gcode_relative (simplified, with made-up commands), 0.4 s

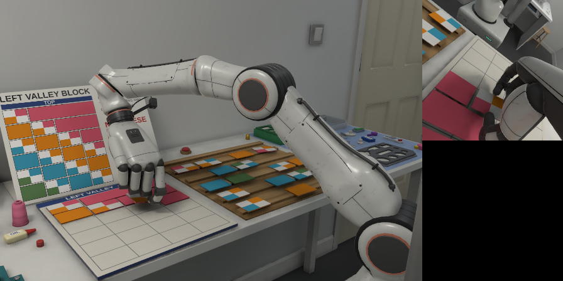R 593 208 34, 9 0 -100, -100 0 -9, 26, tips 23 32 155, 24 97 157, 9 63 92, -15 60 81, -31 59 74. Base. Camera -243 666 479, 75 -60 -30, -62 -78 2

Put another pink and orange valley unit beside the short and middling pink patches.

G91 G1 X-1.1 Y-0.6 Z-5.0 A-0.2 B-0.4 C-0.7 S11.3
